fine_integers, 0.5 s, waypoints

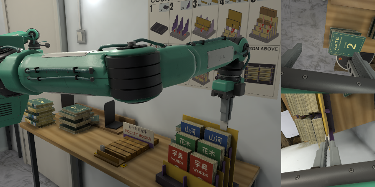R 531 -668 1040, 2 1 -100, 100 -8 1, 8. L 441 492 1095, 1 0 -100, 0 -100 0, 110. Base. Camera -147 -945 1283, 70 67 -24, 69 -73 -1
53134,-66800,103959,23104,21232,286,772,44086,49167,109543,31393,5,171,11000,0,0,0

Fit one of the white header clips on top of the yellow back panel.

53061,-66842,102317,23162,21293,218,715,44184,49059,109587,31395,5,165,11000,1,5,2
